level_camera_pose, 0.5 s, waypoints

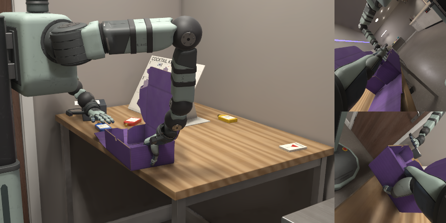R -49 528 1367, -4 100 4, -63 -6 78, 9, tips 14 34 103, 18 55 105, 4 56 104, -10 54 101. L -258 502 1597, 23 84 -49, -47 54 70, 24, tips 46 -88 62, 23 -121 81, 4 -129 86, -15 -122 82. Base. Camera 1307, 0 25 97, 100 -1 0
R488632592496600504437494578009t500500500i500500500m500500500r500500500 L435625649523584451453554570024t500500500i500500500m500500500r500500500 B500500500

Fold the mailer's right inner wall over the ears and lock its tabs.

R487625593497600503437495578026t499488501i500508501m500508501r500508501 L435625649523584452453553570024m500499499
